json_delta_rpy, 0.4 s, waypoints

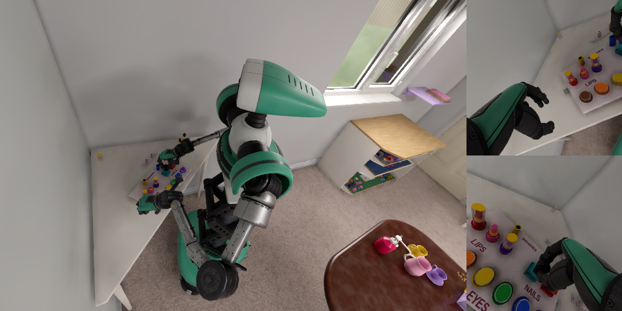R 324 -215 70, 0 1 -100, 94 -35 0, 11, tips 13 32 124, 24 55 124, 6 62 125, -10 43 56, -22 42 51. L 375 74 122, 0 0 -100, -90 43 0, 38, tips 15 -21 125, 24 -73 126, 6 -73 126, -10 -40 66, -21 -39 60. Base. Camera 292 571 1019, -28 -66 -70, -96 16 23

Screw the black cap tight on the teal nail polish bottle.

{"right": {"position": {"x": 0.3, "y": 0.0, "z": -0.2}, "rotation": {"roll": -0.5, "pitch": 0.4, "yaw": -5.7}, "grip": 0.00, "thumb": {"thumb_x": 3.4, "thumb_y": 20.1, "thumb_z": -7.0}, "index": {"index_x": -0.9, "index_y": -3.8, "index_z": -0.9}, "middle": {"middle_x": -0.5, "middle_y": -14.9, "middle_z": -6.9}, "ring": {"ring_x": -0.2, "ring_y": -0.7, "ring_z": 0.3}, "little": {"little_x": 0.4, "little_y": 0.0, "little_z": 0.1}}, "left": {"position": {"x": 0.0, "y": -0.1, "z": 0.0}, "thumb": {"thumb_x": 0.0, "thumb_y": 0.4, "thumb_z": 0.0}, "index": {"index_x": 0.0, "index_y": -0.1, "index_z": 0.0}, "middle": {"middle_x": 0.0, "middle_y": -0.1, "middle_z": 0.0}, "ring": {"ring_x": -0.1, "ring_y": -0.1, "ring_z": -0.1}, "little": {"little_x": -0.1, "little_y": -0.4, "little_z": -0.4}}, "base": {"forward": 0.0, "left": -0.1, "turn_left": 0.0}}
